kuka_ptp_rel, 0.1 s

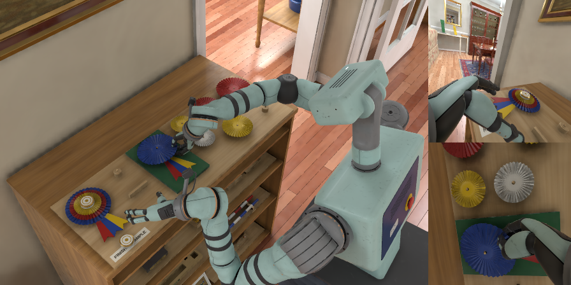R joints 106 18 -70 69 -142 91 15, 645 118 62, 80 43 -41, -29 -31 -91, 0, tips 19 57 90, 18 68 106, 3 66 106. L joints 38 14 18 141 33 -130 127, 521 349 110, 83 -18 -53, -21 -98 0, 81, tips 13 9 104, 18 -88 105, 4 -88 105. Torso joints 144. Base. Camera -32 780 1073, 41 -55 -73, -80 -60 1

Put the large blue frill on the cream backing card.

R: PTP_REL {A1 0.08, A2 -0.05, A3 0.02, A4 -0.14, A5 0.05, A6 0.02, A7 -0.08}
R: SET_thumb({thumb_x 0.0, thumb_y -1.2, thumb_z 0.2})
R: SET_index({index_x 0.0, index_y 1.6, index_z 0.0})
R: SET_middle({middle_x 0.0, middle_y 1.6, middle_z 0.1})
